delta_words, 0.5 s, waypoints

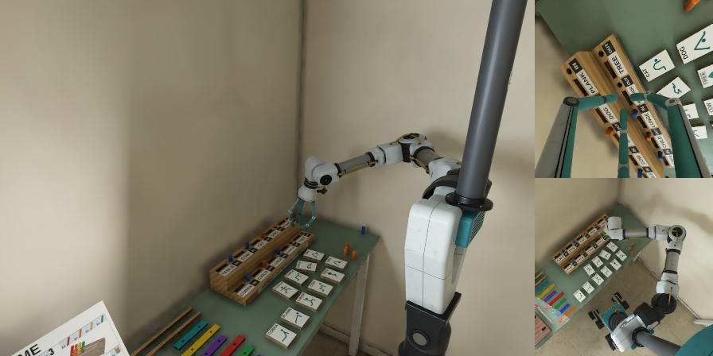R 134 700 1289, -21 97 15, -8 14 -99, 27, tips 0 -19 199, 17 10 199, -18 10 200. Base. Camera 847, 0 35 94, 100 0 0

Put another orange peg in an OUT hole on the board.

R right 208 down 69 away 9 tipaway 1 tipleft 2 open 1t500500500i500500500m500500500 B500500500
